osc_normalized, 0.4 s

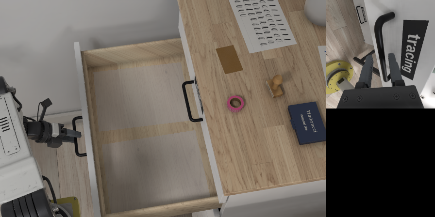R 501 -53 41, 0 -78 -63, 0 -63 78, 28. Camera -201 -191 1517, 45 -9 -89, -17 -98 1

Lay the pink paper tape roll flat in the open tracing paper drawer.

[-0.004, 0.066, 0.063, 0.000, 0.000, 0.000, 0.18]
